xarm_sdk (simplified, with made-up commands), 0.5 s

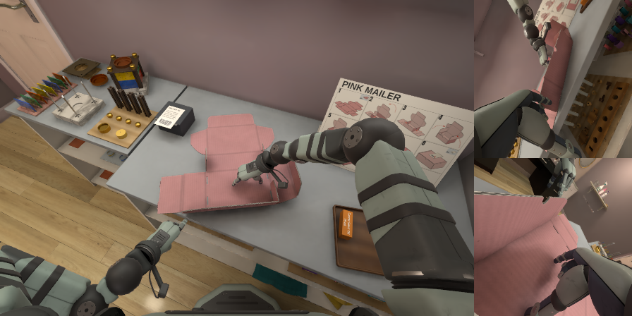R 512 -34 11, 9 2 -100, -9 100 1, 60, tips 12 -11 102, 13 86 104, 5 37 62, -9 34 55. L 321 183 40, 32 4 -95, -80 54 -25, 60, tips 12 10 103, 13 -88 104, 5 -36 62, -8 -34 56. Base. Head 0 54. Camera 121 1 712, 58 0 -81, 0 -100 0
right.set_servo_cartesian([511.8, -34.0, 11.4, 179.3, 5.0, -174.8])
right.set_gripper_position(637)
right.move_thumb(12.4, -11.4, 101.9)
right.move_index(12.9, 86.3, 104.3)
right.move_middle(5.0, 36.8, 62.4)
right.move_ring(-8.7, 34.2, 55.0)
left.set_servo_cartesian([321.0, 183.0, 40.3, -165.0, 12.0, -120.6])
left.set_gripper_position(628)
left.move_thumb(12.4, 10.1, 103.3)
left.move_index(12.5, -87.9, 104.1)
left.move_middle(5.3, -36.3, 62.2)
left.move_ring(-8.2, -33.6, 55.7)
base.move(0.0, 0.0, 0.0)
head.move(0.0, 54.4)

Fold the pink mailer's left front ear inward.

right.set_servo_cartesian([509.6, -36.6, -4.9, 179.9, 4.4, -175.1])
right.set_gripper_position(477)
right.move_thumb(14.1, -5.5, 103.0)
right.move_index(13.6, 73.4, 106.7)
right.move_middle(4.7, 36.9, 61.6)
right.move_ring(-8.7, 34.1, 54.4)
left.set_servo_cartesian([349.6, 183.3, 36.8, -161.5, 11.8, -110.7])
left.move_thumb(12.3, 10.2, 103.7)
left.move_index(12.5, -88.1, 104.6)
left.move_middle(5.3, -36.3, 61.9)
left.move_ring(-8.2, -33.6, 55.8)
base.move(0.0, -0.2, 0.0)
